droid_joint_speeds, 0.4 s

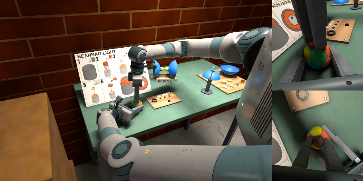R joints 53 58 -59 117 -107 97 40, 514 -346 62, 0 0 -100, -22 98 0, 29. L joints 60 -9 -92 48 -34 51 -98, 511 -348 20, -40 -87 -31, -91 42 0, 56. Torso joints 792. Base. Camera 376 406 616, 16 -82 -55, -98 -20 2

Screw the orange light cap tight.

[0.12, 0.03, -0.17, 0.00, 0.03, -0.07, -1.94, 0.77, 0.00, 0.00, 0.00, 0.00, 0.00, 0.00, 0.00, 0.57, 0.000, 0.000, 0.000, 0.000]
